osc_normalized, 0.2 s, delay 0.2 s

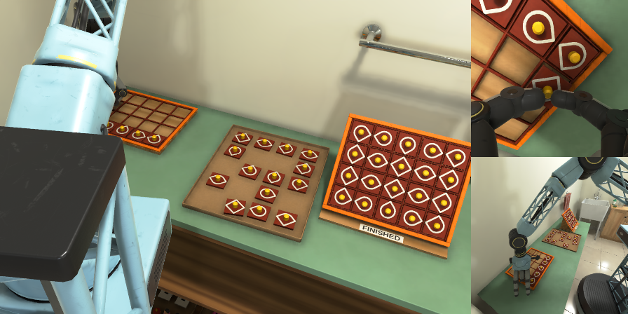R 780 234 40, -2 8 -100, -29 95 8, 6, tips 0 -17 158, 30 110 168, 0 12 160, -30 111 168. Camera -282 -245 772, 76 4 -64, 9 -100 4

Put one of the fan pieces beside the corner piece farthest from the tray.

[0.003, 0.006, -0.033, 0.000, 0.000, 0.000, 1.00, 0.000, 0.000, 0.000, 0.000, 0.000, 0.000, 0.000, 0.000, 0.000, 0.000, 0.000, 0.000]
